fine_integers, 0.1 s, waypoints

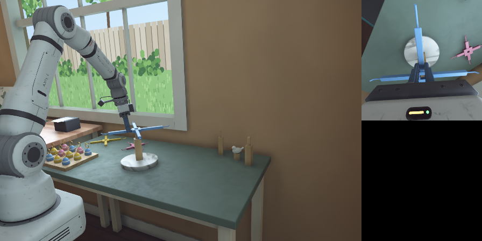R 592 82 178, 10 -9 -99, 71 71 0, 13. Camera -278 -691 487, 84 48 -24, 48 -88 -5
59218,8243,17844,11558,27877,-719,1310

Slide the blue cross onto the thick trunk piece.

59231,8245,17218,11658,27798,-866,836
